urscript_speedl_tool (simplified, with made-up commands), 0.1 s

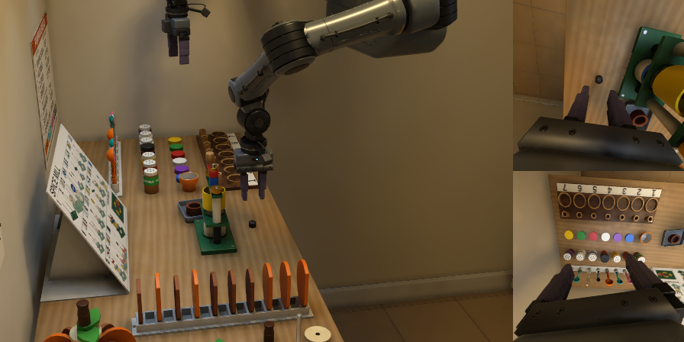R -235 524 2088, 0 100 0, 41 0 -91, 94. L -1 773 1629, 0 100 0, -98 0 -19, 35. Base. Camera 868, 0 40 92, 100 -1 0

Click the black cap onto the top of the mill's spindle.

right: speedl(in_tool([0.000, 0.000, 0.000, 0.00, 0.00, 0.00]), a=5)
right: rq_move(0)
left: speedl(in_tool([0.003, 0.002, 0.104, 0.00, 0.00, 0.00]), a=5)
left: rq_move(161)
set_base([0.000, 0.000, 0.00])
